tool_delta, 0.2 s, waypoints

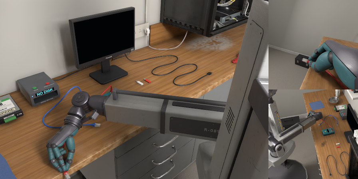R -224 619 502, 16 78 -61, -73 -33 -61, 0, tips 15 40 121, 23 51 120, 7 55 123, -8 30 71, -17 31 64. Camera 636, 0 54 84, 100 0 0

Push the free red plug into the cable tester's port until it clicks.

R512495511495498497500t500503499i500500500m500497499r500500500l501500500
